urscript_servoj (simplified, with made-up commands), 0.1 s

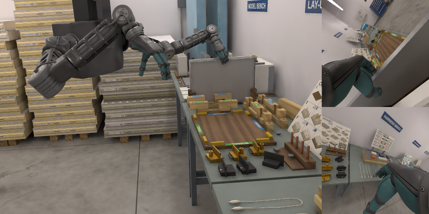R joints 66 47 -39 106 54 -98 39, 581 -258 436, 0 0 -100, 100 0 0, 96, tips 15 -12 123, 21 106 124, 4 106 125, -13 107 122. L joints -1 66 49 55 82 -99 -103, 342 794 295, 27 21 -94, -61 79 0, 37, tips 15 -21 124, 21 -73 125, 4 -73 125, -12 -74 122. Torso joints 451. Base. Camera 1255 -1132 657, -57 76 -30, 81 58 -6
right: servoj([1.1556, 0.8204, -0.6835, 1.8538, 0.9469, -1.7135, 0.6736])
right: rq_move(0)
right: set_thumb([0.015, -0.012, 0.123])
right: set_index([0.021, 0.106, 0.124])
right: set_middle([0.004, 0.106, 0.125])
right: set_ring([-0.013, 0.107, 0.122])
left: servoj([-0.0150, 1.1514, 0.8548, 0.9601, 1.4250, -1.7359, -1.8045])
left: rq_move(156)
left: set_thumb([0.015, -0.021, 0.124])
left: set_index([0.021, -0.073, 0.125])
left: set_middle([0.004, -0.073, 0.125])
left: set_ring([-0.012, -0.074, 0.122])
set_torso([0.451])
set_base([0.000, 0.000, 0.0000])

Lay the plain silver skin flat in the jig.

left: servoj([-0.0198, 1.1383, 0.8556, 0.9553, 1.4179, -1.7260, -1.8196])
left: rq_move(173)
left: set_thumb([0.015, -0.026, 0.124])
left: set_index([0.021, -0.068, 0.125])
left: set_middle([0.004, -0.068, 0.125])
left: set_ring([-0.012, -0.068, 0.122])
set_base([0.000, 0.000, 0.0002])
